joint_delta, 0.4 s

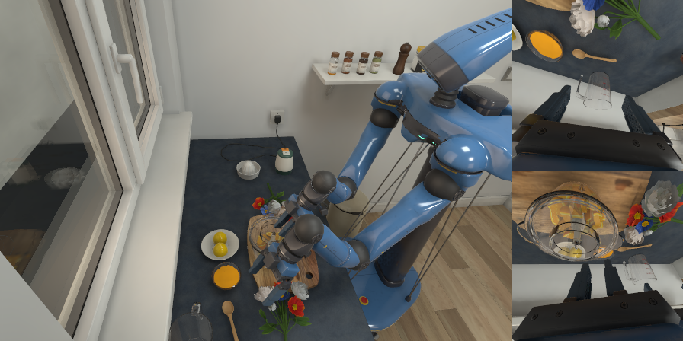R joints -46 51 85 -20 -104 19, 594 206 203, 57 11 -81, -26 96 -5, 26. L joints 18 48 95 0 -109 -3, 689 413 218, 54 17 -82, -26 96 3, 94. Torso joints 479. Camera 780 856 989, -11 -77 -62, -99 11 3

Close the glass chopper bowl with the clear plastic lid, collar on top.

R530527567528428471545 L500500500500500500500
